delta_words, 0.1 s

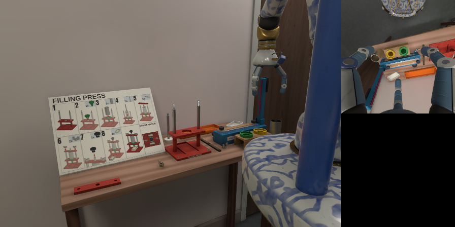R 352 165 893, 0 100 -1, -95 1 31, 112, tips 0 -66 147, 55 32 147, -55 32 147. Base. Camera 1137, -1 27 96, 100 3 0

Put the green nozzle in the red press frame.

R left 15 down 46 away 15 cw 15 close 15t500506500i491495500m509495500 B500500500
